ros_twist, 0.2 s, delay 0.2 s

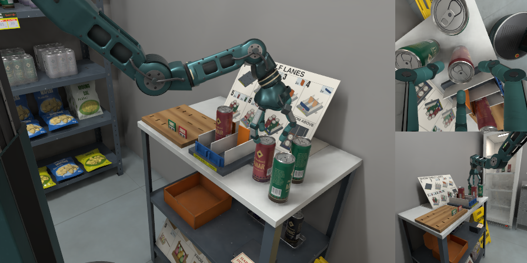R 644 16 164, 0 0 -100, -90 44 0, 68, tips 0 -42 153, 37 21 152, -37 21 152. Base. Camera 357 -748 600, 9 87 -48, 100 -10 2

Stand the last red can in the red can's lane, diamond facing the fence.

twist: {linear: {x: 0.000, y: 0.001, z: -0.027}, angular: {x: 0.00, y: 0.00, z: 0.02}}
gripper: {position: 0.054}
thumb: {thumb_x: 0.000, thumb_y: 0.018, thumb_z: 0.000}
index: {index_x: -0.012, index_y: -0.009, index_z: 0.000}
middle: {middle_x: 0.011, middle_y: -0.006, middle_z: 0.000}
cmd_vel: {linear: {x: 0.000, y: 0.000}, angular: {z: 0.00}}
